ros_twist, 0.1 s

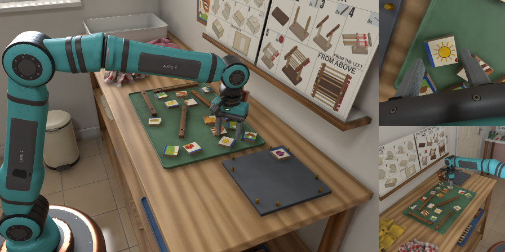R 701 -330 47, 0 0 -100, -45 89 0, 56. Camera 69 -945 646, 51 67 -55, 80 -61 0

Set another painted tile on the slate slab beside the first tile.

twist: {linear: {x: -0.009, y: 0.005, z: -0.076}, angular: {x: 0.00, y: 0.00, z: 0.00}}
gripper: {position: 0.056}
